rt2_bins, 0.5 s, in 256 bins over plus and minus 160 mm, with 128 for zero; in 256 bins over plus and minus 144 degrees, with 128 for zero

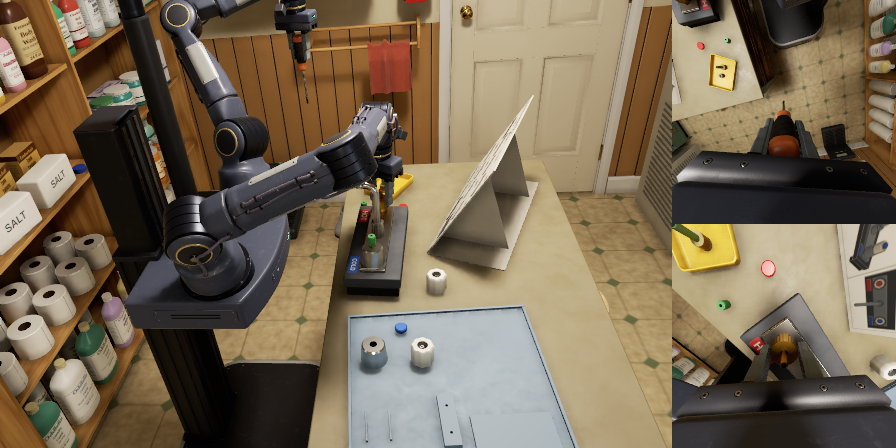R 414 147 109, 0 0 -100, 82 -57 0, 38. L 189 490 381, 0 -1 -100, -94 34 -1, 29. Base. Camera 489 -1052 867, -14 81 -57, 99 10 -10

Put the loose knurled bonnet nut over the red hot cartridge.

0 129 128 128 128 128 74 255 128 128 128 128 128 128 255 128 128 128
